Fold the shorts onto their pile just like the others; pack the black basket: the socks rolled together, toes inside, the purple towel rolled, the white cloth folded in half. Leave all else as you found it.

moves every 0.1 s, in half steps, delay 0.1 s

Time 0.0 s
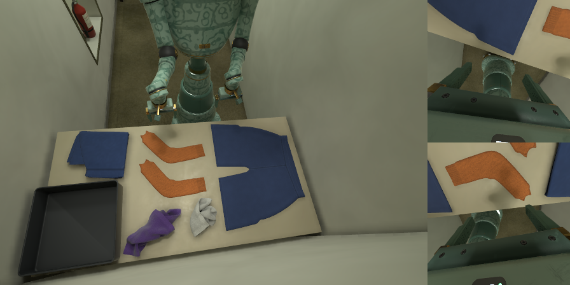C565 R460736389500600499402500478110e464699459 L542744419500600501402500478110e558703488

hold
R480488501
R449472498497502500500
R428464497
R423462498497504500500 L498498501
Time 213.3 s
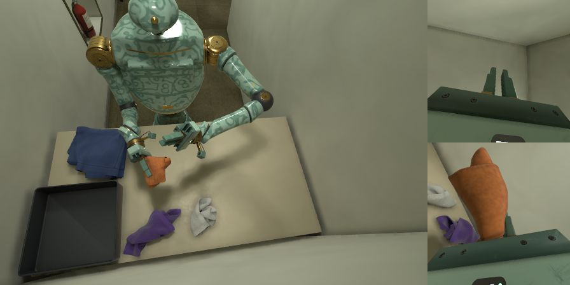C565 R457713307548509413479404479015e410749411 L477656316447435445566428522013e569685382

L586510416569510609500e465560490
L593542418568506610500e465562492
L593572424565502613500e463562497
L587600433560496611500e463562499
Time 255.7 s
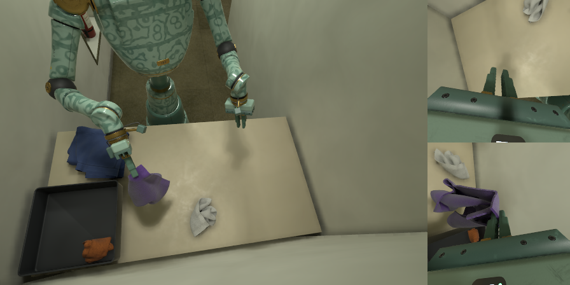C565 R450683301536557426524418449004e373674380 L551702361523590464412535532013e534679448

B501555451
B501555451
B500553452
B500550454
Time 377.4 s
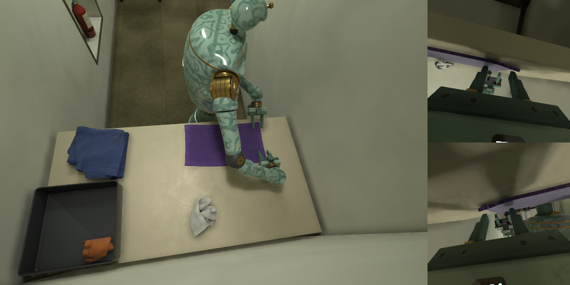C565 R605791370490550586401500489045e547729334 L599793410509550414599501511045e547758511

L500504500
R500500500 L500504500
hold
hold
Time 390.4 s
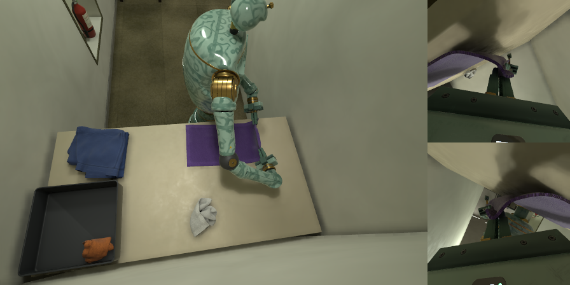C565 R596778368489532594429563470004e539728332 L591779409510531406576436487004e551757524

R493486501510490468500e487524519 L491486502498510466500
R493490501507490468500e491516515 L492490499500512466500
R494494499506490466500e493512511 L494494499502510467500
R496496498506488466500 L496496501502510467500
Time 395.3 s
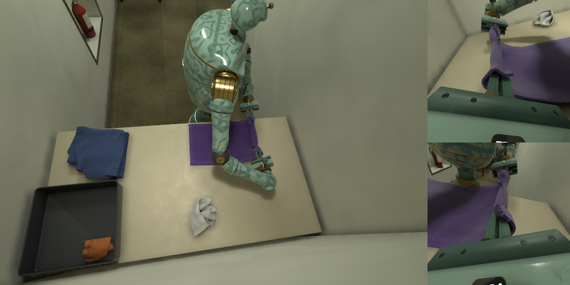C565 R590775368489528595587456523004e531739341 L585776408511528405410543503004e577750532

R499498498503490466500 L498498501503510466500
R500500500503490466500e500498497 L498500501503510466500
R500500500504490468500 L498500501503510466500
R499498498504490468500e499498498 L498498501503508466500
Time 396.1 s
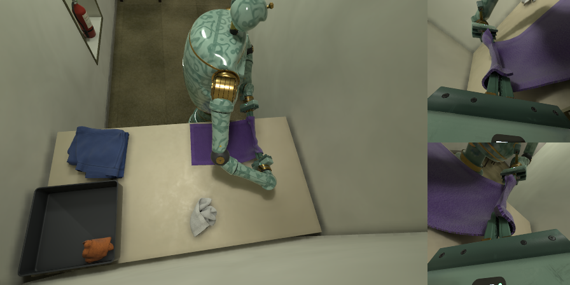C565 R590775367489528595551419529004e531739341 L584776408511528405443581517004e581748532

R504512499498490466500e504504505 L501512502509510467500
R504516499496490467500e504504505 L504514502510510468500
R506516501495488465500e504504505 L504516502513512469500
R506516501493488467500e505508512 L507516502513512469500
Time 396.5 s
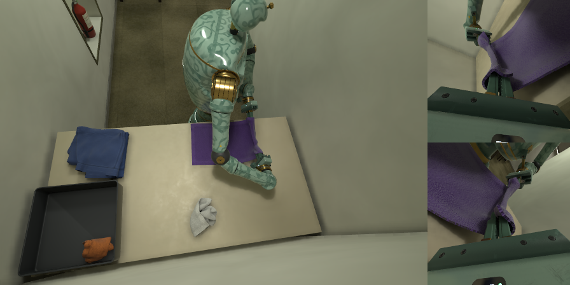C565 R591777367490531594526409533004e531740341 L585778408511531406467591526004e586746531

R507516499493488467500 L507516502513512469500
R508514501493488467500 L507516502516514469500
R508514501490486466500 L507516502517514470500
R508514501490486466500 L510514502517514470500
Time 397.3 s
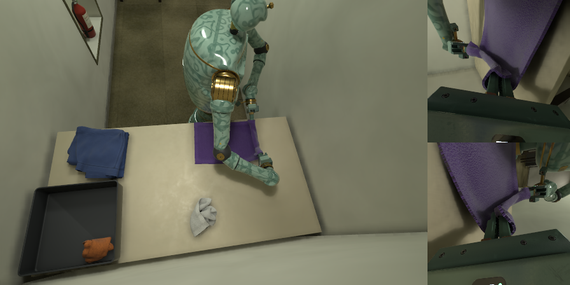C565 R594784368491548587470415544004e534746350 L589785409510548413520585549004e605733521

R510512500489482468500 L510514502518518472500
R510512500489482471500 L510512502518518472500
R508512501490482472500 L508510504515518474500e533458462
R506506501493488482500 L505506503510512484500e522470474
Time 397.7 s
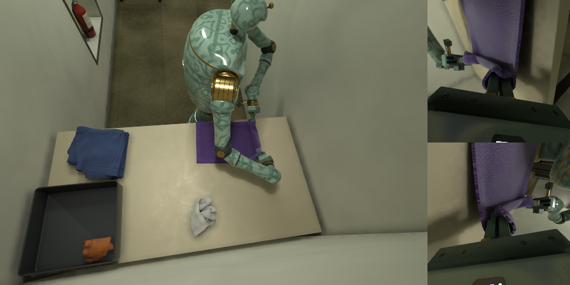C565 R597787368492557582445429544004e536749355 L591788409510557418543572555004e612725514

R502502499
hold
R499498498500500500500
hold
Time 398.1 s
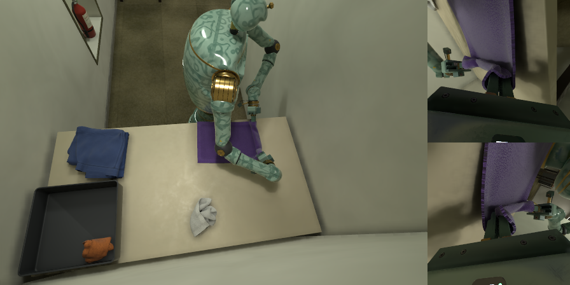C565 R597788368492559580440433543004e537749356 L592789409509558419549568555004e613723512

R499500498498504507500 L498500501498500501500
R500500500499510514500 L497502500497500500500
R500500500498512517500 L497504500496500501500
R500500500498512517500 L497504500496500501500
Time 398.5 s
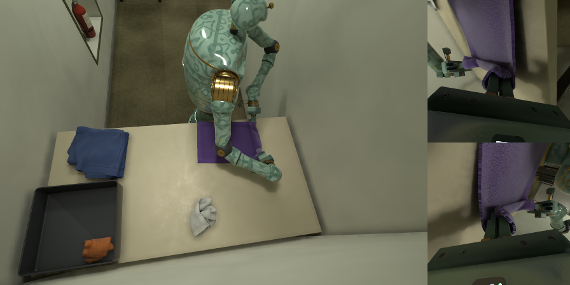C565 R597788368491559580448429547004e537749355 L592790409509557418549569554004e612725513

R498500501498512517500 L500502500494500499500
R498500501498512517500 L500502500
R500498500499508511500 L500502500497500500500
hold
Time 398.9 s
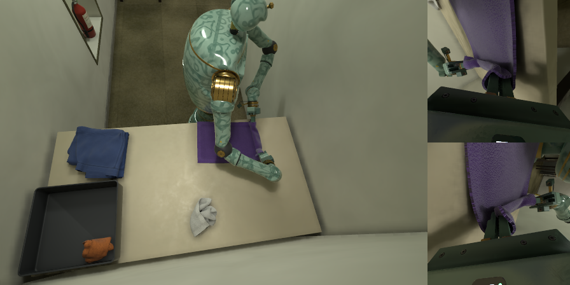C565 R597788368491559580459424551004e536748354 L592790409509555417549570552004e611727514

hold
R498500501
R498500501500500500510
R500500500500500500508
hold
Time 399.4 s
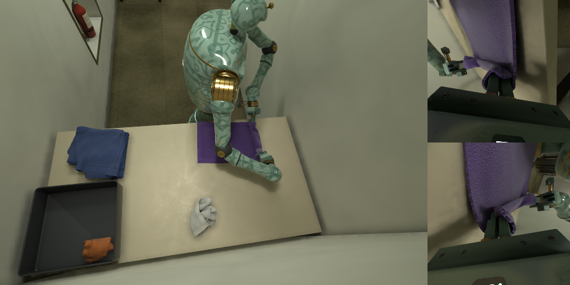C565 R597788368491559581460424551013e536748354 L592790409509555417549570552004e610727515

hold
R498498501
hold
hold
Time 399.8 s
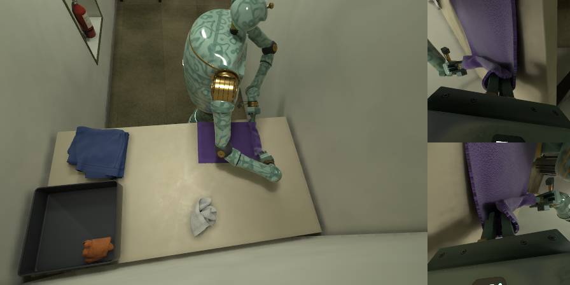C565 R597788368491559580460424551012e536748354 L592790409509555417549570552004e610727515

hold
R500500497499508511500e503500500
R501498494498516523500
R501496492498518525500
R501496489498516523500
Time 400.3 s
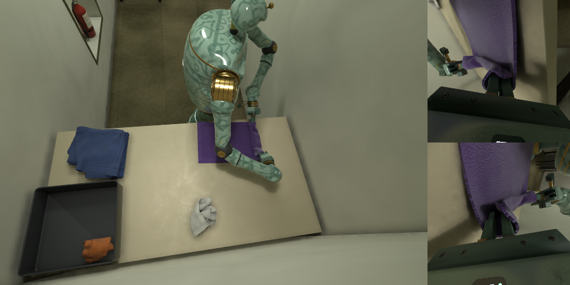C565 R597788368491558581472421554012e536747352 L592790409509555417549570552004e610727515

R502494483499510514500
R502492477501506507500
R504490471503502503500
R504488468504502502500
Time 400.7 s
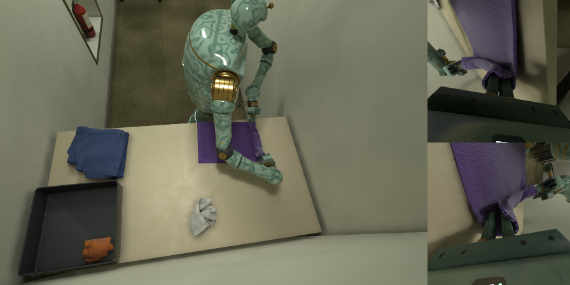C565 R598787364491557581484419556012e538744348 L592790409509555417549570552004e610727515

R502486467
R501486470501500502500
R503486472503500500500
R503488472503500500500
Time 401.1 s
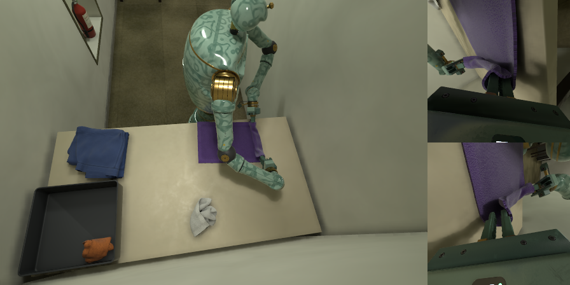C565 R598784357490556582485417554012e540741345 L592790409509555417549570552004e610727515

R504488473503500500500
R503486472503500500500
R503484472503500500500
R501486476
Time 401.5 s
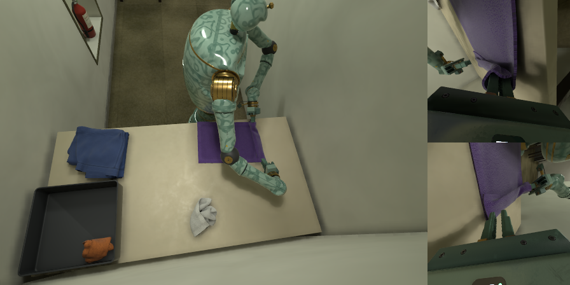C565 R599781351490554584485416552012e543736340 L592790409509555417549570552004e610727515

R501490486
hold
hold
hold
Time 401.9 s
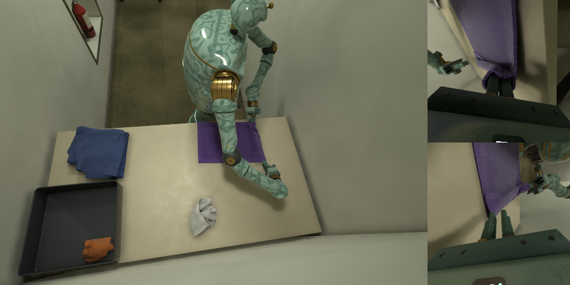C565 R600780348490553584485416552012e544735339 L592790409509555417549570552004e610727515

R498500501498524538503
R498500501493548576509
R500500500490556589500e495482481
R500498500489556590506
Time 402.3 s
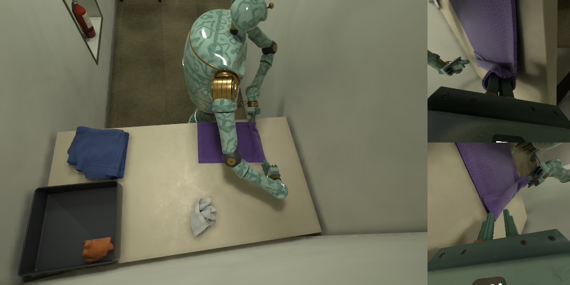C565 R600780348490553584517417554021e544733336 L592790409509555417549570552004e610727515

R500498500490556589500
R499498498490556589506
R499500498489556590500
R500500500489556590506
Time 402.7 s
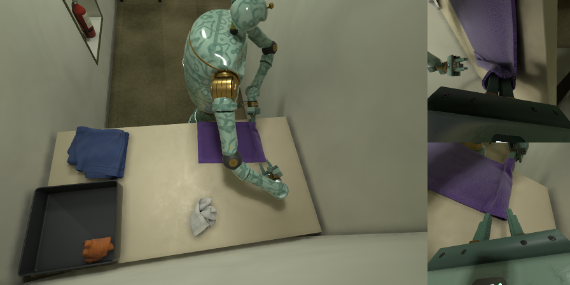C565 R600780348490553584582457537033e543728332 L592790409509555417549570552004e610727515

R500498500489558590500
R498498501489556590506
R498498501490556589500
R500500500490556589505
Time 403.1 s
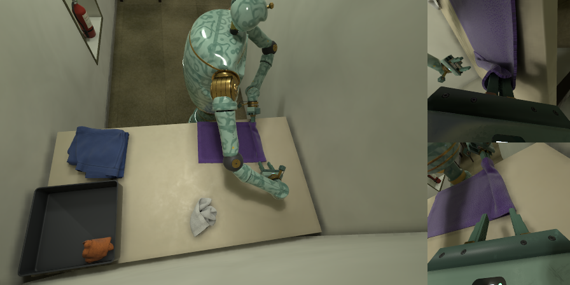C565 R600780348490553584597522498045e543723328 L592790409509555417549570552004e610727515

R500500500490556589500
R500498500489558590506
R500498500489556590500
R498498501490556589506
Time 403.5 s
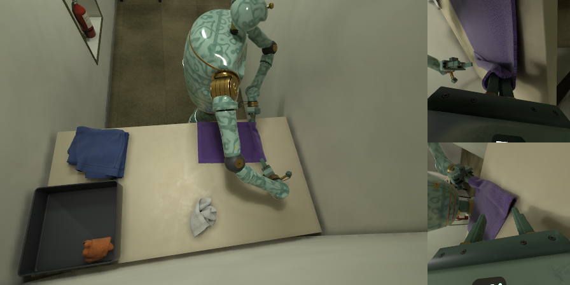C565 R600780348490553584553574459056e544719326 L592790409509555417549570552004e610727515

R498500501490556589500e502496499
R499498498490556589506
R500500500490556589500e501502502
R500498500490556589506
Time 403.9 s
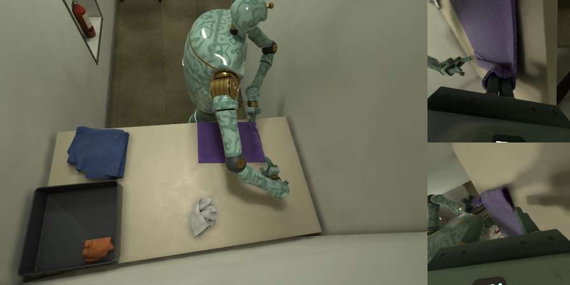C565 R600780348490553584477581446068e545717325 L592790409509555417549570552004e610727515

R498500501490556589500e498502501
R500498500489558590506
R498500501491558590500e500504503
R500498500491552583500
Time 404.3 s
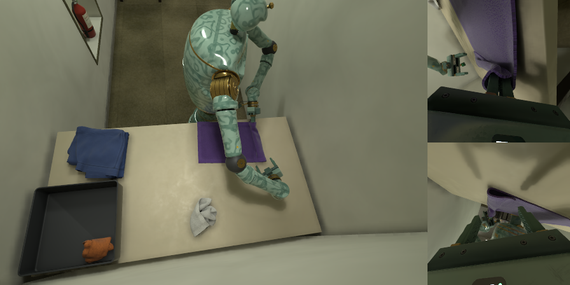C565 R600780348491553584410531470080e545717325 L592790409509555417549570552004e610727515

R498500501494532552500
R500498500498512520500
hold
hold
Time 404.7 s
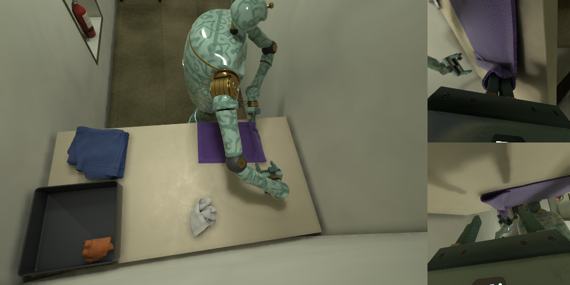C565 R600780348490553584401500488080e545716325 L592790409509555417549570552004e610727515

R501504523
R504510546502500499497
R502516553504500499500
R502518550
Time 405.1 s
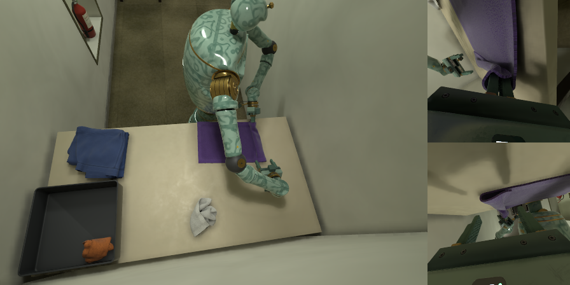C565 R600781353490552585401500488077e545717325 L592790409509555417549570552004e610727515

R500522547
R497524547502500499500
R496528545
R495530538
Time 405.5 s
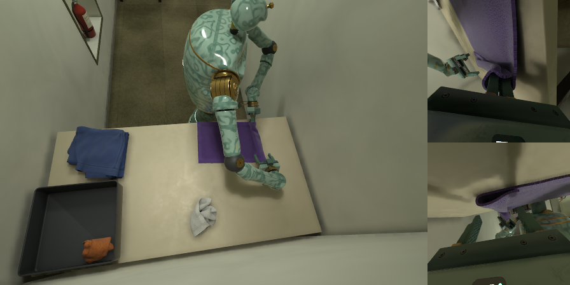C565 R600786363490551586401501488077e544721327 L592790409509555417549570552004e610727515

R496520524
hold
hold
hold
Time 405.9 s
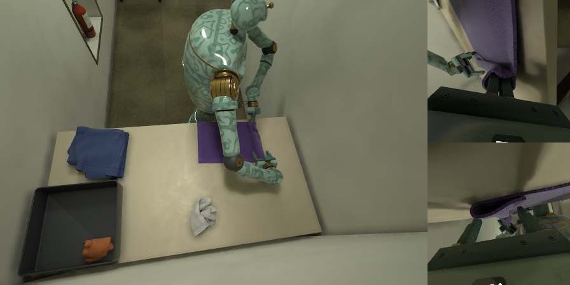C565 R599790368490551586401501488077e544724329 L592790409509555417549570552004e610727515

R500502500501502502500
R499506498
R499508498
R500508500
R500506500
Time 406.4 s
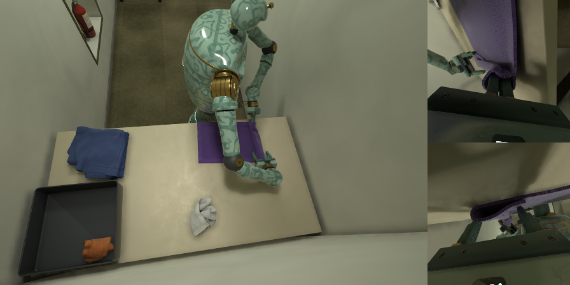C565 R599792368491550586401500489077e544725330 L592790409509555417549570552004e610727515

hold
hold
hold
R498498501500500503492
R497498503
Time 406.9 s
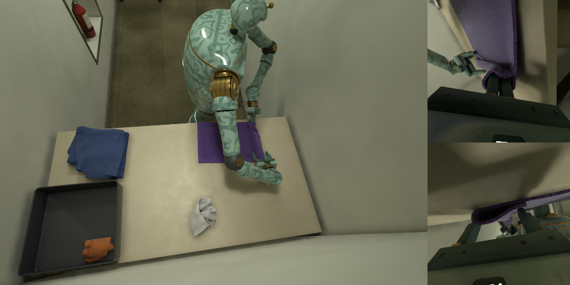C565 R599792368490550586401500489069e544725330 L592790409509555417549570552004e610727515

R496498501500500500492
hold
R497498500500500500492
R497500500
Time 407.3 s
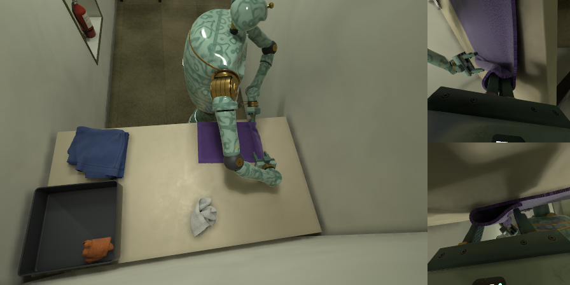C565 R599792368490550586401499489053e544725330 L592790409509555417549570552004e610727515

R497500500500500500492
R497498500
R497498500500500500492
R496500501
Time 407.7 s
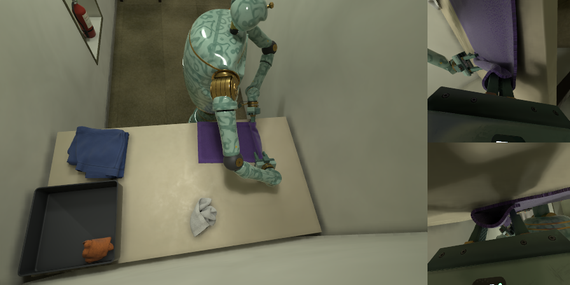C565 R598792368490550586401499489037e544725330 L592790409509555417549570552004e610727515

R496500501500500500492
hold
R497498500500500500492
hold
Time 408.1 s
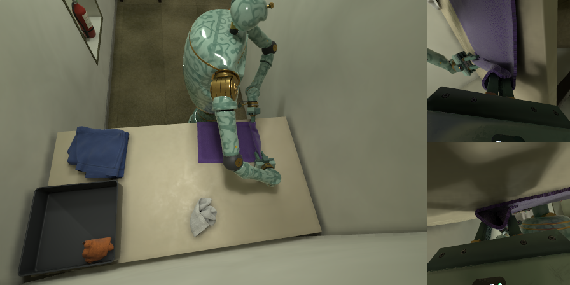C565 R598792368490550586401499489021e543724330 L592790409509555417549570552004e610727515

R497500500500500500492
R496500501
R496500501500500500494
R497498500
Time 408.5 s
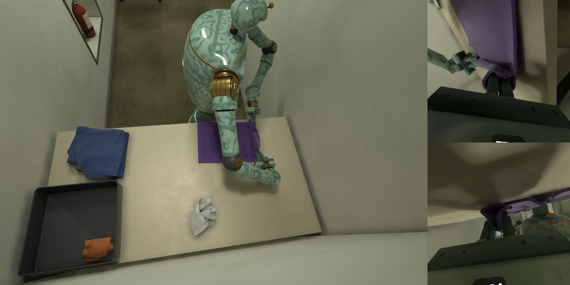C565 R597792368490550586401499489008e543724329 L592790409509555417549570552004e610727515

R497498500500500500497
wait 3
R500500500500500500497
hold
hold
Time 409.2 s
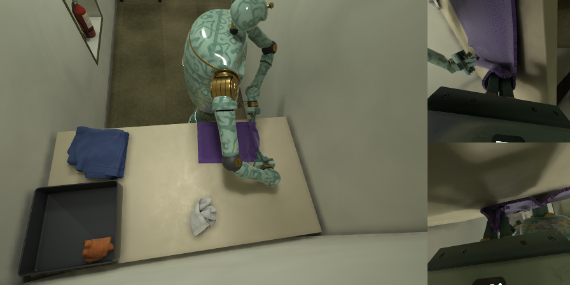C565 R597792368490550586401499489006e542724329 L592790409509555417549570552004e610727515

R494490499504492486500 L494490499495506491500
R490478500511484473500 L490482498490510482500
R489474499513482469500 L489478499489510480500
R489476499514484470500 L489478499489510480500
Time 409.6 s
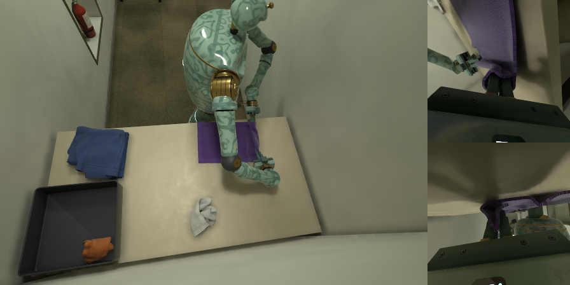C565 R596789368490547588402512482006e541724329 L591788409510550414556568546004e610728516

R489476499514484470500 L489480499489510478500
R489476499513484469500 L489482499489510478500
R490476500513484469500 L489480499489510480500
R490478500514486470500 L489480499489510480500
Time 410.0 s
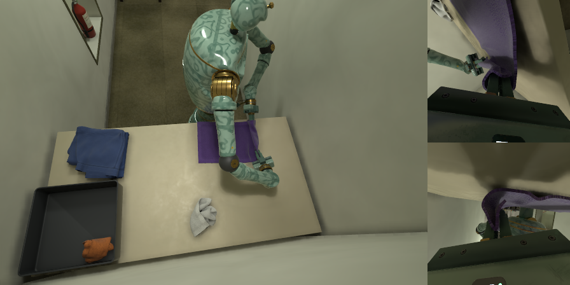C565 R593784368490541591410536474006e538723328 L588784408510542410570562537004e608730518

R490476500514486467500e484510503 L490480500491508479500
R490476500513488469500e481516508 L490478500492508481500
R490476500513488469500e479520512 L492478499493508479500
R492476499512488467500e481522515 L492478499493506479500
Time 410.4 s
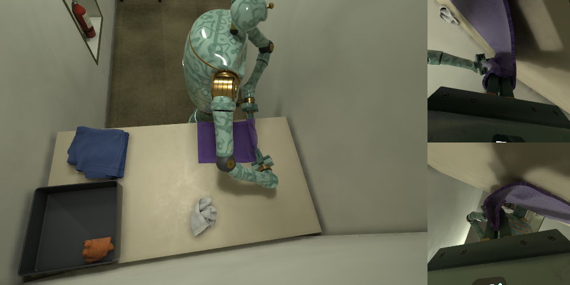C565 R591779368489534593424558470006e535725329 L586780408510535407580553528004e607731520

R492480499509488467500e483522514 L492482499495506478500
R493482501509488467500e487520516 L493484501496508480500
R494488499507488468500e490516513 L493488501499508480500
R494492499506490469500e493512511 L496494501499506480500
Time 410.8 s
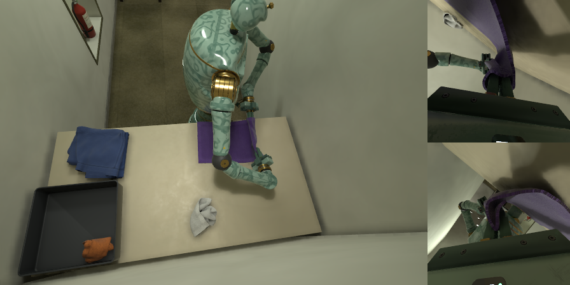C565 R590775367489530595447579469006e531730332 L584776408510530405589539522004e608729519

R497496500504490468500e495510509 L497496500501506479500
R497498500503488466500 L496498501502506480500
R497498500503488466500 L496500501502506480500
R497498500505490465500 L497500500502506480500
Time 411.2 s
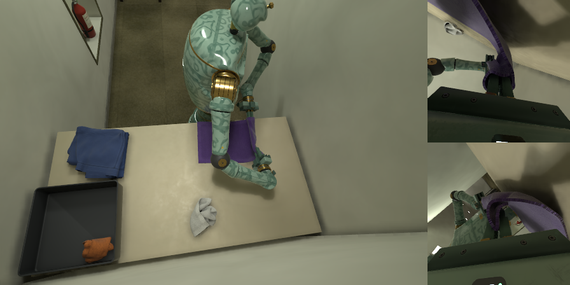C565 R589775367489530595470590468006e530732334 L584775408511529405595525518004e609728518

R497500500506490466500 L497500503503506479500
R496500498504488468500 L497500503503506479500
R496498498503488466500 L498498501502506480500e511488485
R497498500503490466500 L496500501503506482500
